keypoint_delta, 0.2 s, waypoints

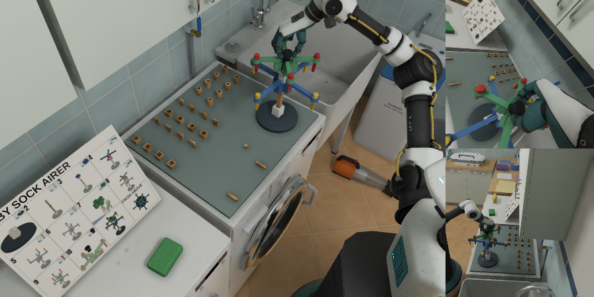R 206 739 963, 0 100 0, -100 0 6, 26, tips 14 27 124, 24 68 125, 6 68 125, -10 40 62, -21 40 56. Base. Camera 1901, 0 79 62, 100 0 0

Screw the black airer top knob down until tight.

R499500500485500495516500505t502514496i499491498m499491497r500500497l500500498 B500500500
